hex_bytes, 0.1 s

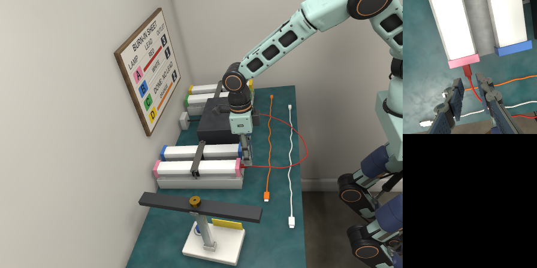R 8 676 774, -2 100 -5, 20 5 98, 25. Base. Camera 1566, -12 58 81, 98 21 0

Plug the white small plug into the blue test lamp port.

7998A778980180B86ED1B800800800
